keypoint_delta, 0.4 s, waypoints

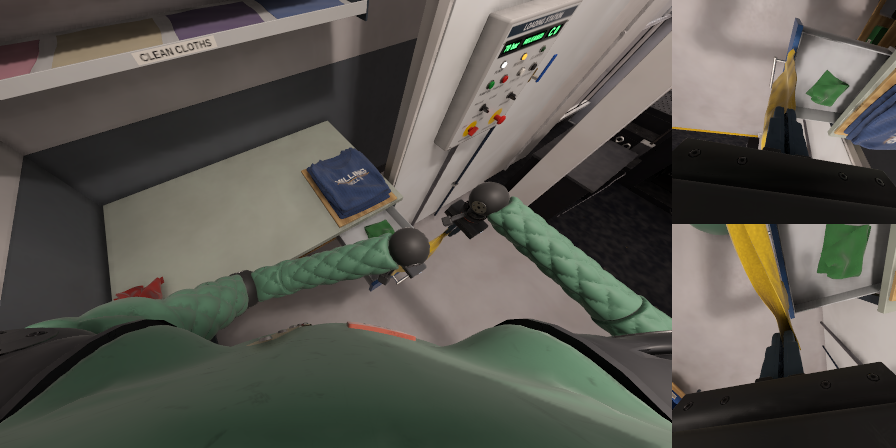R 392 671 382, -1 100 9, -53 -9 84, 3. L 204 648 265, 21 95 23, -53 -9 84, 2. Base. Head 0 58. Camera 1665, 0 85 53, 100 0 0

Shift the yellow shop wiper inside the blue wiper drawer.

R509508485498500503503501496 L510508485502500495497499503 B500500500 E500499
